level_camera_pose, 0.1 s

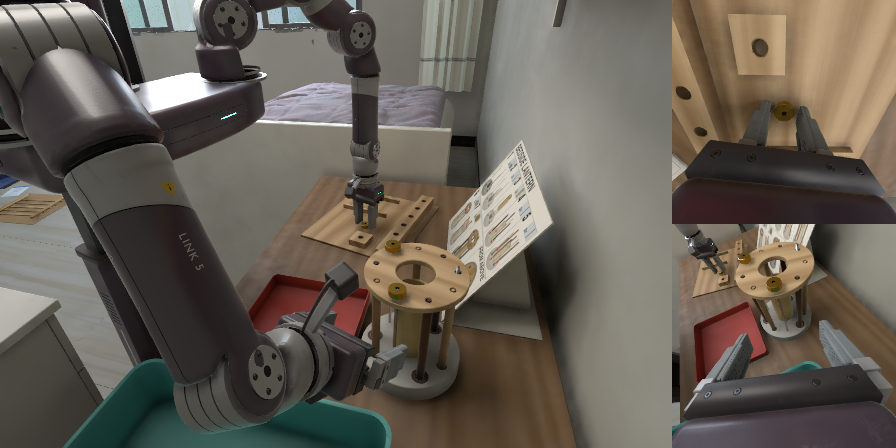R 16 372 334, 47 57 68, 82 1 -57, 94. L 62 568 952, 0 100 0, -76 0 65, 38. Base. Camera 598, -2 52 86, 100 4 0
R504593333547557568582501443094 L516642488500600500424500565038 B500500500

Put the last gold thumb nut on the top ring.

L516644488501600500424500565038
